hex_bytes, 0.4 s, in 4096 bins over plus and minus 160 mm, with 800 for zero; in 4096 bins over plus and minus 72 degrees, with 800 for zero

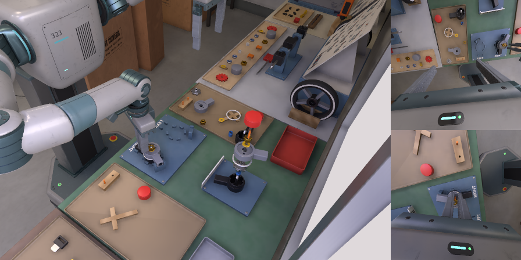R -143 754 605, 0 100 0, -55 0 83, 12. L 63 508 890, 0 100 0, -55 0 -83, 128. Base. Camera 1642, 3 74 67, 100 -4 0

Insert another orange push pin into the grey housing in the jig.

B677A17D58077FD3BDE897FE8047FE800800800000800800800
